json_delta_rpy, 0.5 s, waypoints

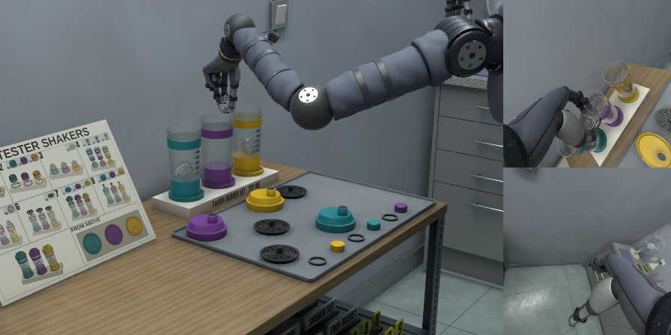R 589 -31 449, 0 0 -100, 100 0 0, 96, tips 15 -12 123, 21 106 124, 4 106 125, -13 107 122, -28 104 102. L 482 640 269, -1 0 -100, -97 -26 1, 40, tips 15 -20 124, 24 -75 125, 6 -75 125, -10 -42 56, -22 -41 51. Base. Camera -1439 1007 738, 93 -21 -31, -22 -98 0

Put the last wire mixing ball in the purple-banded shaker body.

{"right": {"rotation": {"roll": 0.0, "pitch": 0.1, "yaw": 0.0}}, "left": {"position": {"x": 60.0, "y": 15.7, "z": -4.3}, "rotation": {"roll": 0.0, "pitch": -0.6, "yaw": 4.7}, "grip": 0.26, "thumb": {"thumb_x": 0.7, "thumb_y": -13.9, "thumb_z": -3.0}, "index": {"index_x": -0.7, "index_y": 6.1, "index_z": -1.0}, "middle": {"middle_x": -0.2, "middle_y": 7.3, "middle_z": -2.4}, "ring": {"ring_x": -0.1, "ring_y": 0.2, "ring_z": 0.2}, "little": {"little_x": 0.3, "little_y": 0.0, "little_z": 0.0}}, "base": {"forward": 0.0, "left": 0.1, "turn_left": 0.0}}
